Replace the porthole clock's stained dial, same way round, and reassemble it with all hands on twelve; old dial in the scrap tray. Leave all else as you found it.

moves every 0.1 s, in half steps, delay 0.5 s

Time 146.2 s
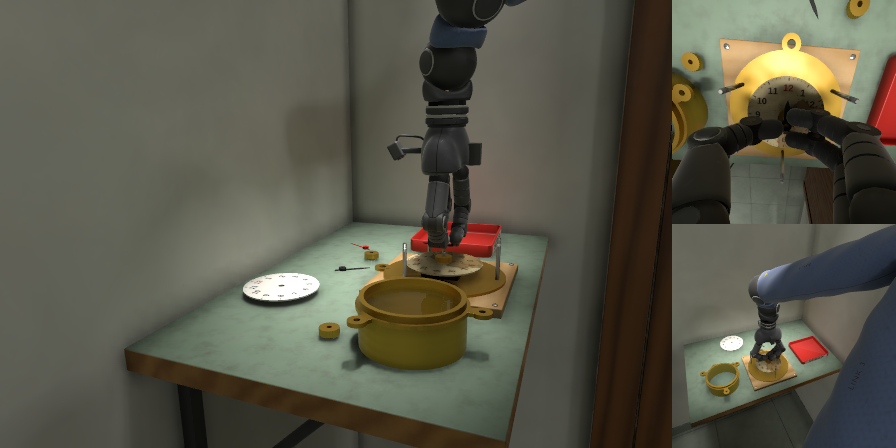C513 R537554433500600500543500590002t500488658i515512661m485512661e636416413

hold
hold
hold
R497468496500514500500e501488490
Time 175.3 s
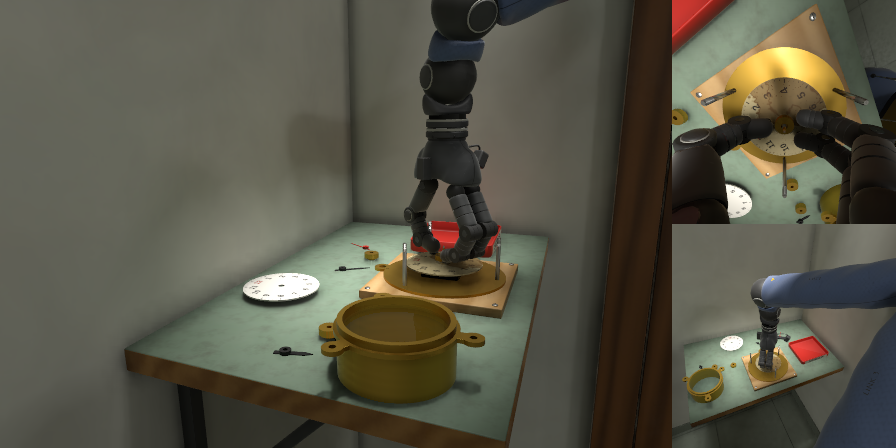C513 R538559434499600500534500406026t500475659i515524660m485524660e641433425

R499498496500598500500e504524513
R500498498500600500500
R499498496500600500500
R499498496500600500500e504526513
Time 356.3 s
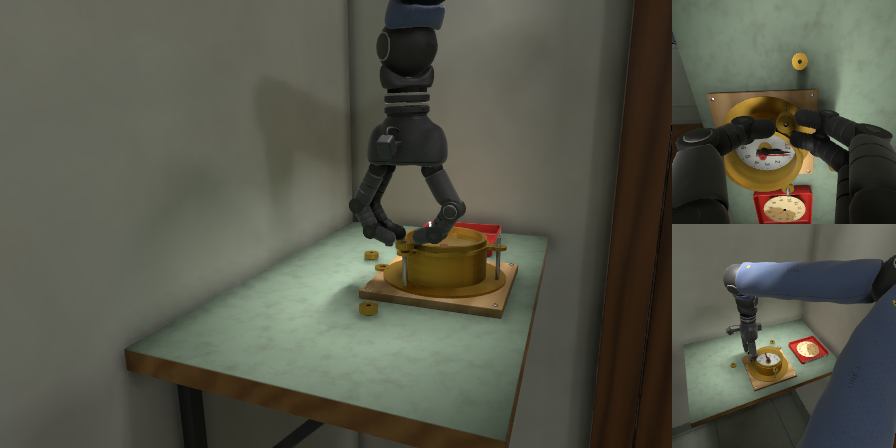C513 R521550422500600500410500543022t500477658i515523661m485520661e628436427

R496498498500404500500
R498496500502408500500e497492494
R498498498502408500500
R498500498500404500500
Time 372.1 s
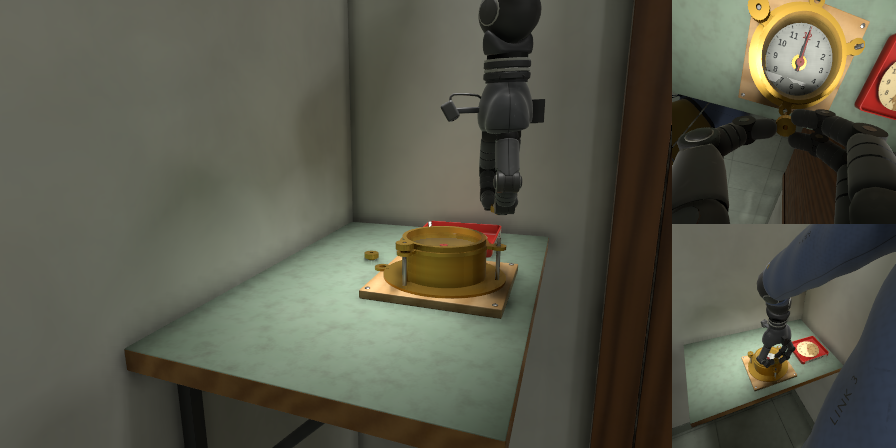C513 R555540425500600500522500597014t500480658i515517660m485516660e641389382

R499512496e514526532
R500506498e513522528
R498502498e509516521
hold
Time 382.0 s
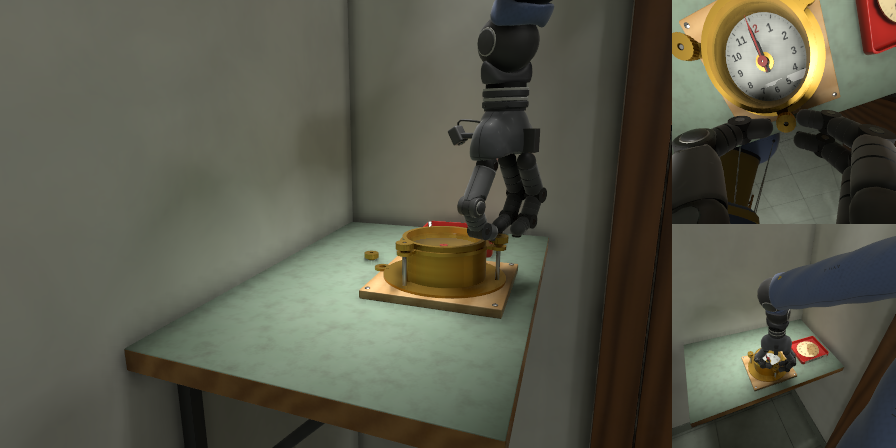C513 R555549425500600500565500576026t500475658i515524660m485523660e652409406

Rt500498500i500495500m500495500
Rt500500498i500499499m500499499
Rt500503497i500497498m500498498
R499500496500516500500t500507496i500495497m500495497
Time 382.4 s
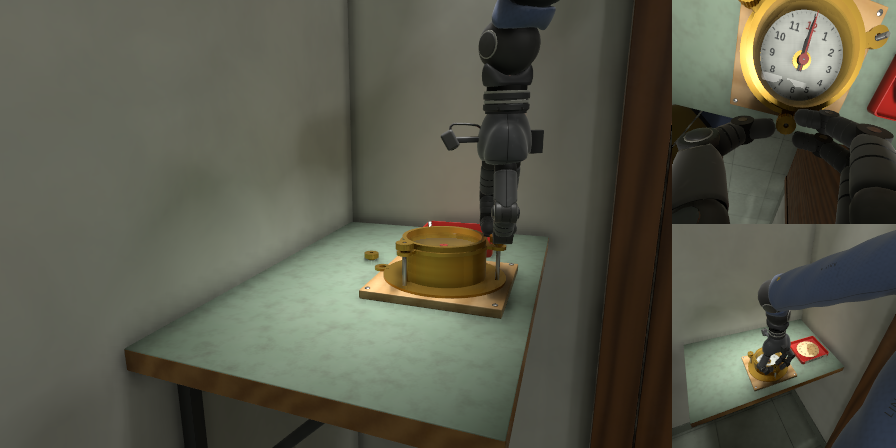C513 R555550425500600500523500597017t500480659i515520660m485519660e652409405

R498498498500552500500t500508496i500493496m500493496
R498498498500584500500
R498498498500598500500t500509496i500492496m500492496e510522519
R498498498500602500500t500510495i500491495m500490495
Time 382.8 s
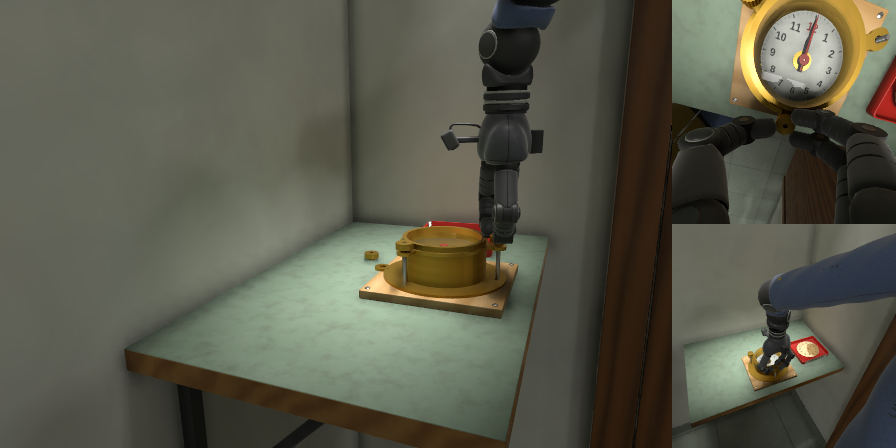C513 R555550425500600500523500597015t500480658i515518660m485518660e652409406

R500498498500604500500
R500498498500604500500e512524518
R500498498500600500500
R500498498500600500500
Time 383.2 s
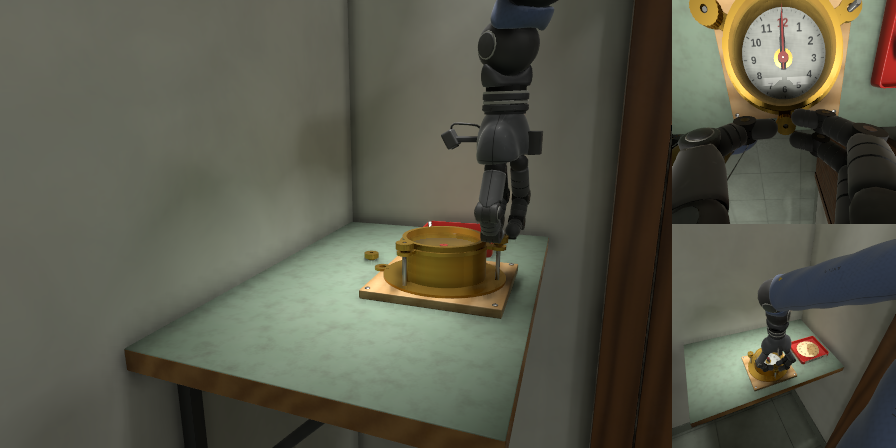C513 R555550425500600500567500574014t500481658i515518660m485518660e654413409

R500498498500600500500e510522517
R502498498500602500500
R502498498500600500500e506520515
R502498498500602500500
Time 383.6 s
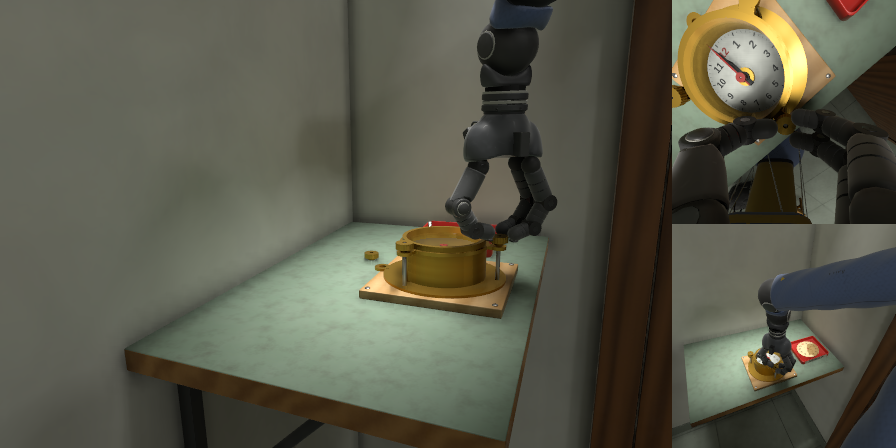C513 R555550425500600500600500509014t500481658i515518661m485518660e656417412

R502498498500602500500
R502498498500602500500e508522513
R502498496500602500500
R502498496500602500500e506520513
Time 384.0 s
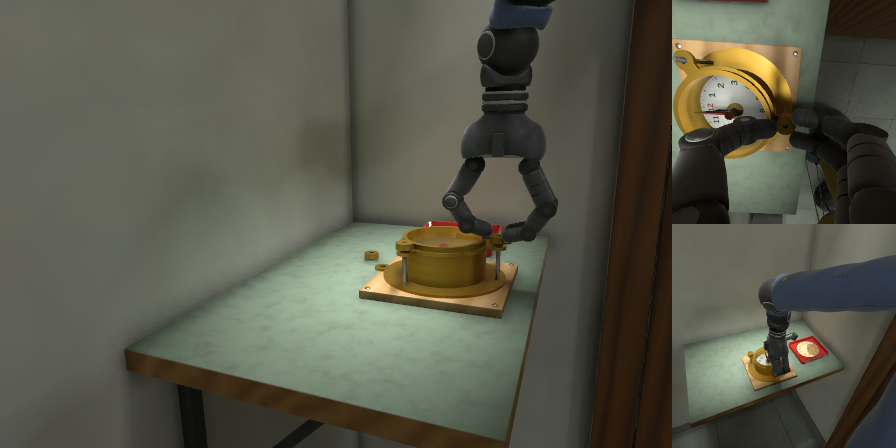C513 R555550426499600500580501440014t500481658i515518660m485518660e658421415

R502498496498602500500
R502498496498602500500e506520513
R502498496500600500500
R502498496500600500500t500509496i500490494m500490494
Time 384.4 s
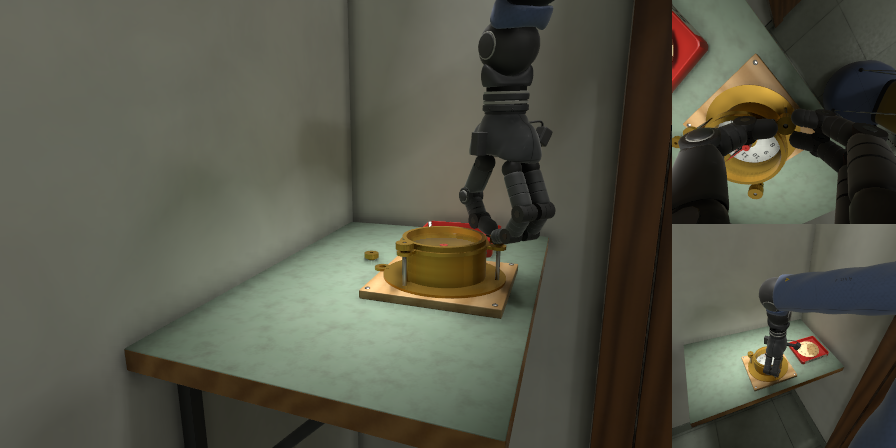C513 R555550426499600501519501402014t500481658i515518660m485518660e660425418

R501498496500600500500e508522513
R501498496500600500500
R501498496500602500500e505518511
R501498496500602500500
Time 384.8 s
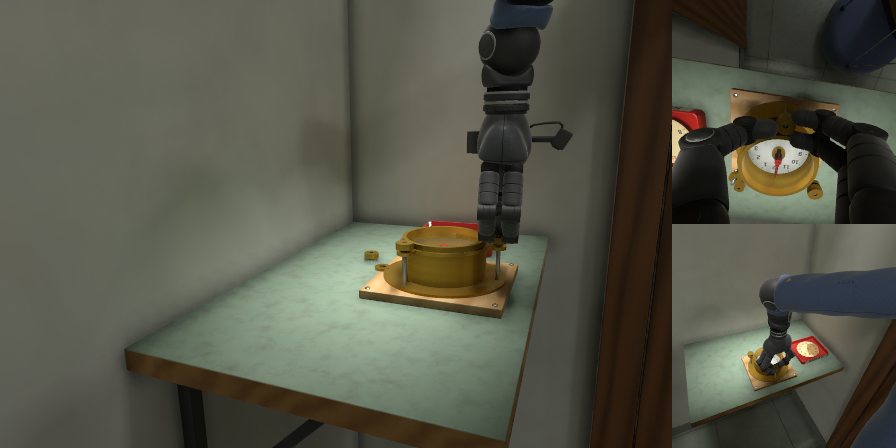C513 R556550426500600500448500415014t500481658i515518660m485518660e661429420

R501496496500602500500e507518509
R499496496500602502500
R499496496500602502500e507520511
R499496496500586500500t500505498i500494497m500494497e503510506
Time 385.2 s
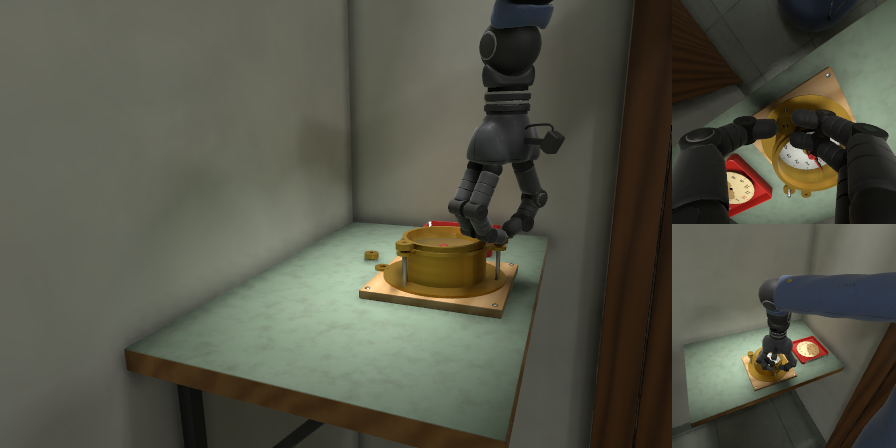C513 R556550425500600500404500471014t500481658i515518661m485518660e662433422

R498496498500548500500t500501500i500499500m500499500e500496498
Rt500499500i500501500m500501500e501486490
Rt500497500i500503500m500503500e502480488
R500494498500486500500t500496500i500505500m500505500e502480488
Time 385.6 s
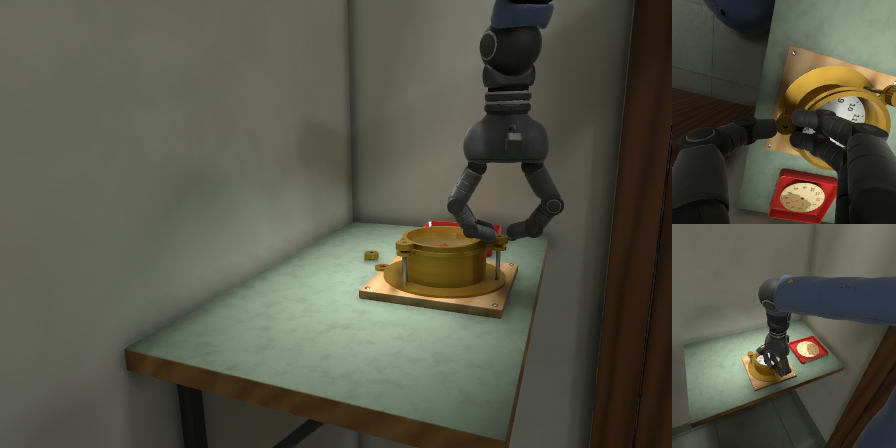C513 R556550425500600500410500543014t500481658i515518661m485518660e662436424

R500492498500450500500t500495500i500505500m500505500
R500492500500418500500e501484490
R500496500500404500500e499484490
R498496500500400500500
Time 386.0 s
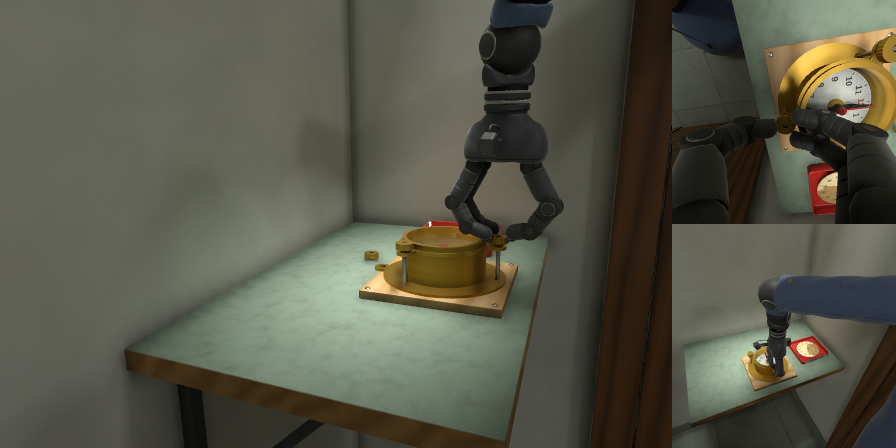C513 R556550425500600500421500561016t500480658i515519661m485519661e662433423

R498498500500402500500i500500499e497488492
R498498500502406500500e500502500
R496498498502404500500
R496498498500402500500e496496498
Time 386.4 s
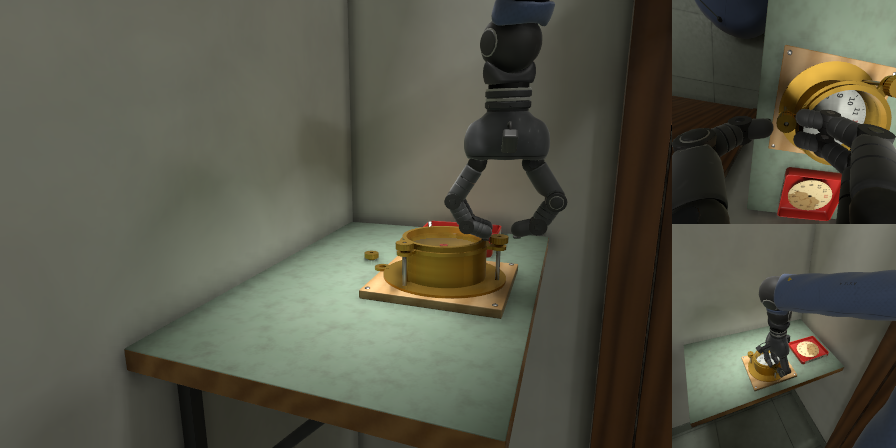C513 R556549425500600500401500516026t500475658i515523661m485523661e661429420

R496496498500400498500
R496496498500398498500e493482489
R498498498500400500500
R498498498500398500500e497484490
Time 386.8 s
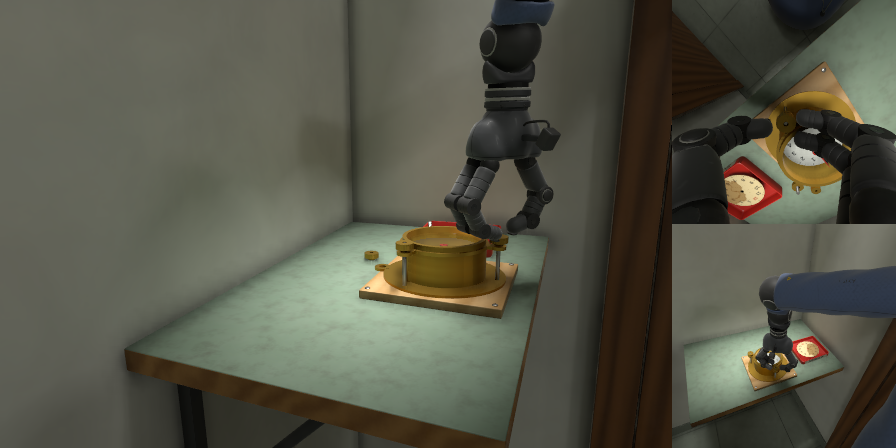C513 R556549426500600500414500448026t500475658i515523660m485524661e661428420

R499498496502398500500
R497498496502400500500e494482487
R499496496500400500500
R498496498500398498500e494482487
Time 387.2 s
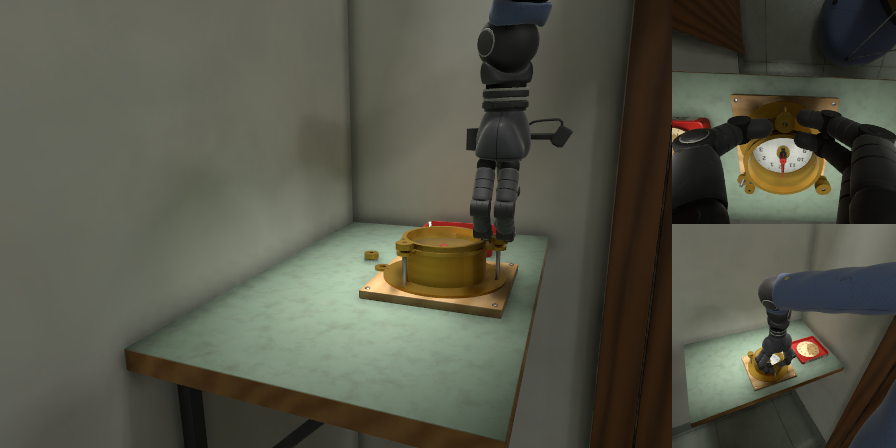C513 R555549426500600500480500402026t500475658i515523660m485524661e659424417

R498498498500398500500
R499498496500398500500e492482487
R499498496500398500500
R499496496502398500500e492480485
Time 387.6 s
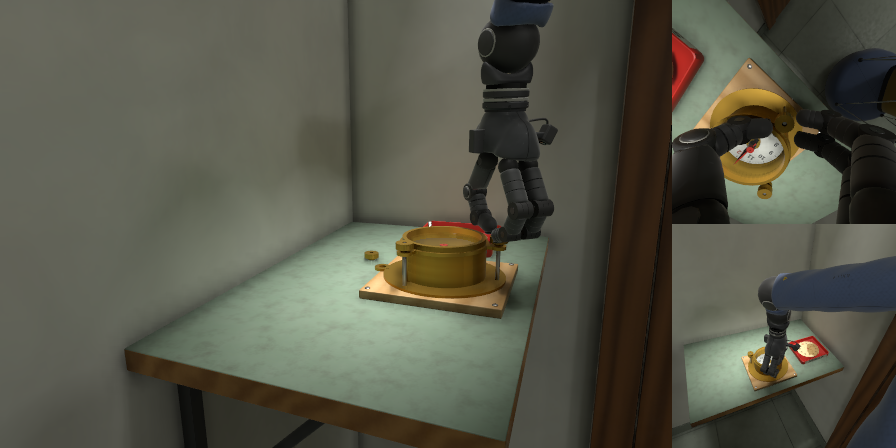C513 R555549425500600500542500409026t500475658i515523660m485524661e658420414

R501498496500400500500
R501496496500398500500e492482485
R499498496500400500500
R499498496502400500500e490482483
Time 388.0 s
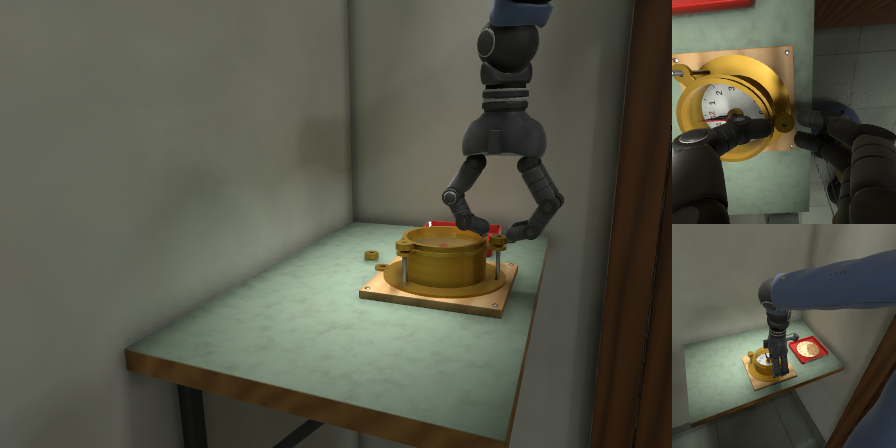C513 R555549425500600500592500462026t500475658i515523660m485524661e656416411

R500498498500400500500
R502498498500400500500e492482485
R500498498500400500500
R500500498500406500500t500504500i500496500m500495499
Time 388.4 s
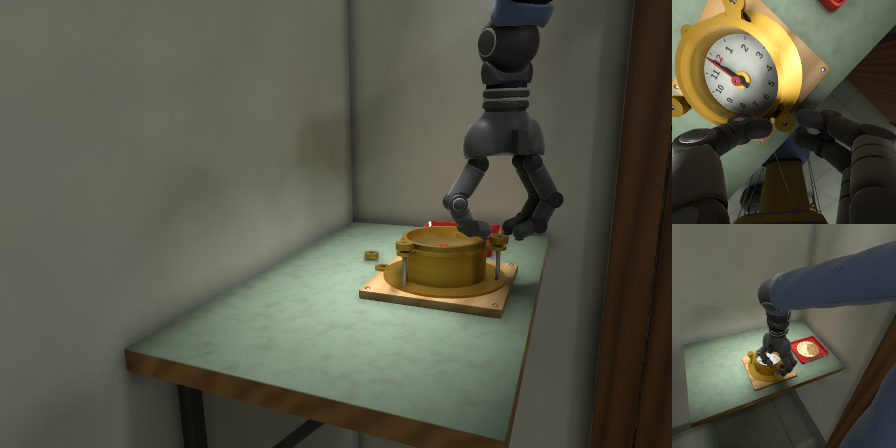C513 R555549425500600500594500534026t500475658i515523660m485524661e654412408

R500502498500438500500t500505500i500495500m500494499
R500502498e505512511
Rt500503500i500495500m500495500e508516513
R498500498t500503500i500499500m500495500
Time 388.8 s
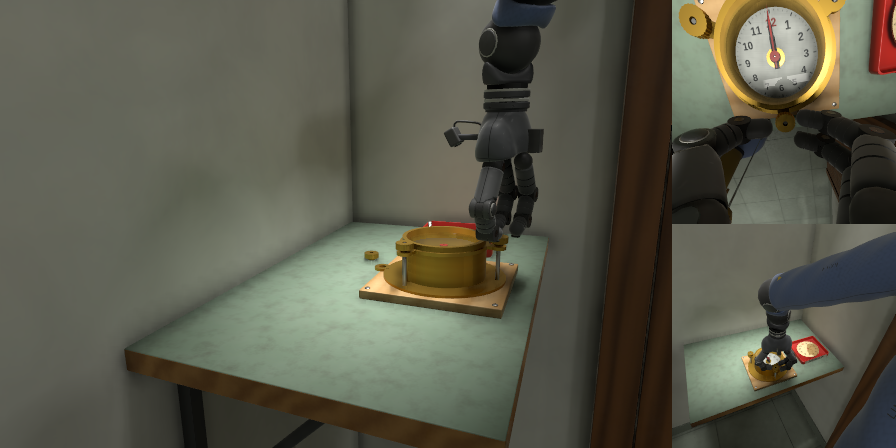C513 R556549425500600500548500588026t500475658i515523660m485524661e651407404

Ri500501500m500495500
Rt500498501i500501500m500495500
R498498498500508500500t500498500m500494499
R498498498500540500500m500494499
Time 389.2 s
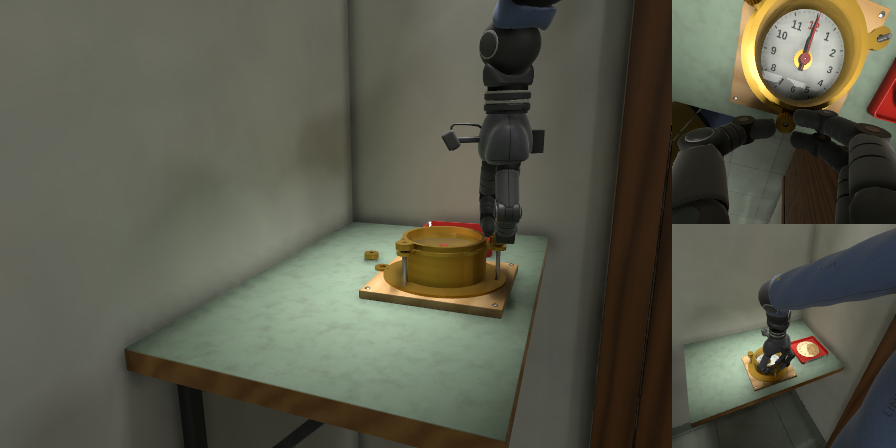C513 R556550425500600500522500597016t500480658i515519660m485518660e652408404

R497498496500576500500t500504498i500497498m500497497
R495498495502596500500t500505498i500496498m500497497e508520519
R496498498502602500500t500505498
R496498498500602500500i500496499e508522519
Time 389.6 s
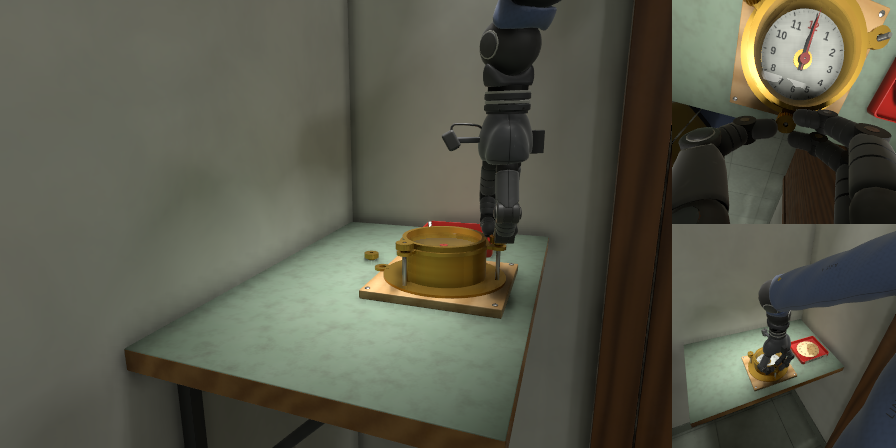C513 R556550425500600500525500597015t500479659i515520660m485515661e652408405

R496498499498604500500t500505498i500495498m500495497
R498498500500600500500t500506498
R498498500500602500500t500506497i500494497e508524517
R498498500500602500500
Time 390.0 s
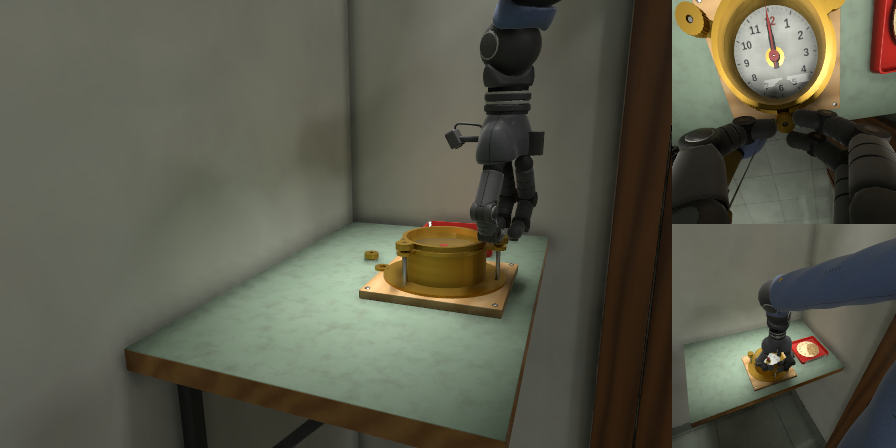C513 R556550425500600501576500565014t500481658i515519660m485514661e654412408

R500498500500602500500
R500498500500600500500t500508496i500493497m500494496e508522517
R500498500500602500500
R502498500500600500500e506520515
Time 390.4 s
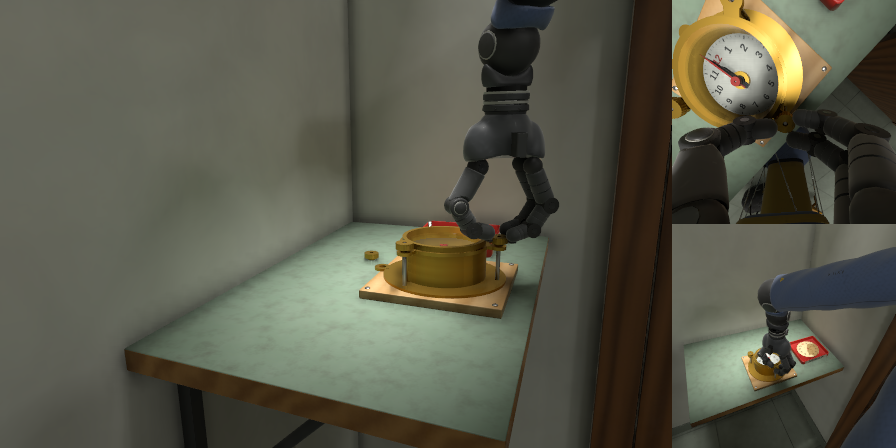C513 R555550425500600500600500496014t500481658i515519660m485514660e656417412

R502498500500602500500t500509495i500492496m500493496
R502498500500600500500e506522515
R504498499498600500500t500510495i500491496m500492496
R504498499498602500500e508522513
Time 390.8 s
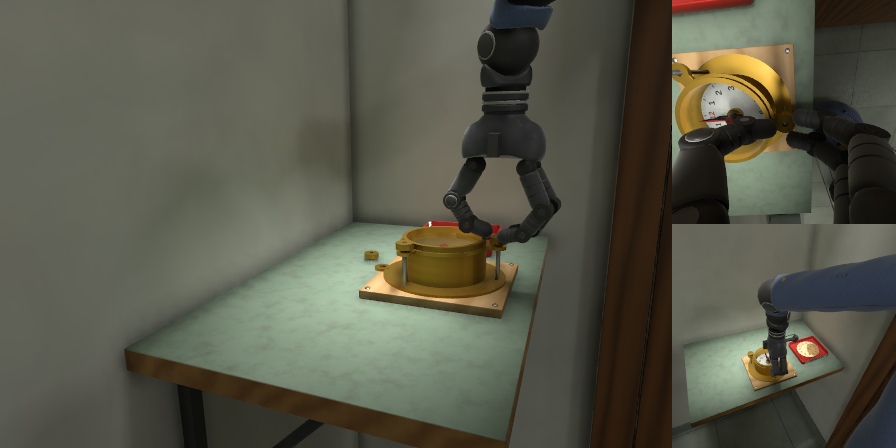C513 R555550425500600500572501430014t500481658i515519660m485514660e657421415

R504498499500602500500t500511494m500491495
R504498497500602500500
R504498497500600500500t500512494i500489495e508520513
R505498495500602500500
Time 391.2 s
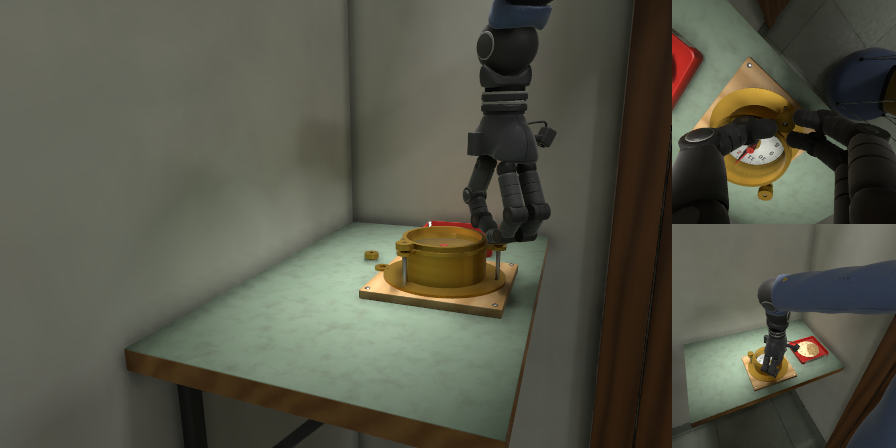C513 R555550426500600500506500400013t500481658i515519660m485514661e659425418

R503498494500602500500e507518511
R503498494500600500500
R503498494500600500500
R501498494500600500500e509520511
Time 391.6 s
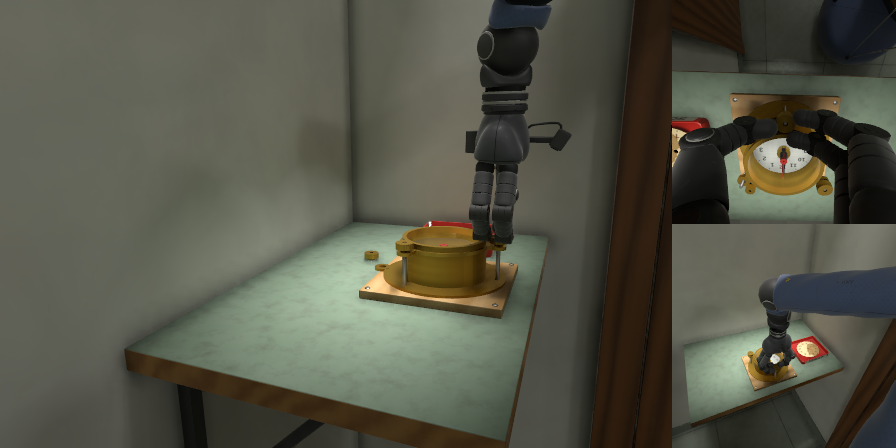C513 R555550426500600500438500422013t500481658i515519660m485514661e660429420

R501498494500602500500
R499498494500600500500e507518511
R499498494500596502500t500509495i500491496m500492496
R499498494500560500500t500503499i500497499m500497499e504502502
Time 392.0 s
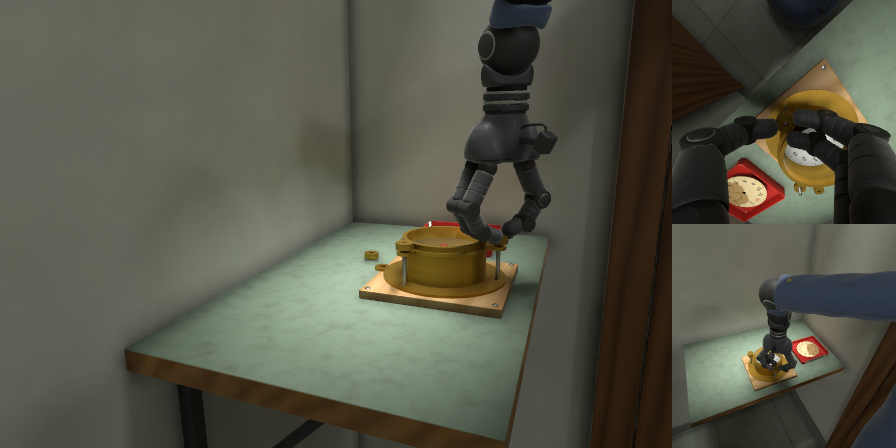C513 R556550426500600501401500484013t500481659i515520661m485514661e661433422

R499498496500522500500t500499500i500501500m500501500e499486492
R497496496t500498500i500502500m500502500e498478488
R499494496500494500500t500496500i500504500m500504500e500480488
R499492496500460500500t500495500i500505500m500505500e500480488
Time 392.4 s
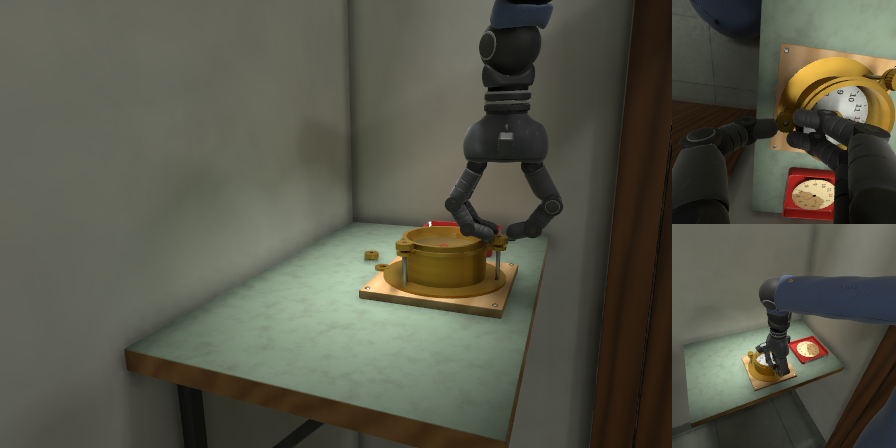C513 R556550425500600500419500558013t500481659i515520661m485514661e662436424

R500492498500422500500t500495500m500509499e500482488
R498494500500400500500t500497500i500501500m500506499e499484490
R498496500500400500500t500499500i500499499
R498498500500404500500e500502500
